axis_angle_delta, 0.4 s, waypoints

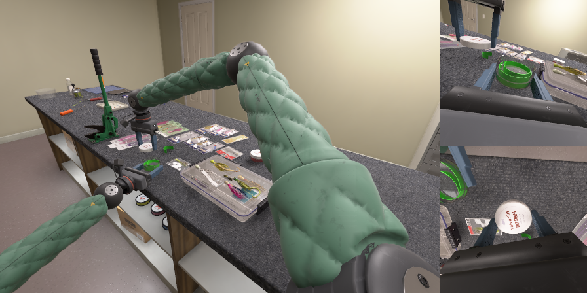R 937 -508 1002, -1 0 -100, 96 27 -1, 71. L 815 -451 970, 26 -97 -1, -97 -26 0, 68. Camera 127 -75 1431, 59 -67 -45, -75 -66 1

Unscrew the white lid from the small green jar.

right position: 0.7 -0.4 -6.1; rotation: 0.01 -0.01 -1.00 28.4; gripper: 6.2
left position: 0.0 0.0 0.0; gripper: 5.8
